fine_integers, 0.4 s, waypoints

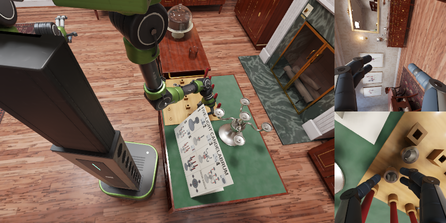R 304 -544 837, 1 0 -100, 56 83 1, 41, tips 0 -30 145, 12 29 147, -12 28 147. L 502 326 1232, 95 24 -18, -17 -4 -98, 80, tips 0 49 146, 12 -48 147, -12 -48 147. Base. Camera -347 -345 1817, 53 5 -85, 12 -99 2
30387,-54403,83706,9127,30020,70,4093,0,-2961,14529,1151,2872,14666,-1152,2813,14652,50160,32583,123240,-14583,11409,-9463,7978,0,4900,14602,1152,-4788,14690,-1152,-4788,14690,0,0,0

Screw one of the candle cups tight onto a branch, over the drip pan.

30375,-54394,82168,9109,30008,-75,2908,0,-2314,14528,1152,2204,14666,-1151,2145,14651,50131,32600,123249,-14594,11401,-9471,7995,0,4924,14600,1152,-4789,14646,-1152,-4789,14646,21,33,2
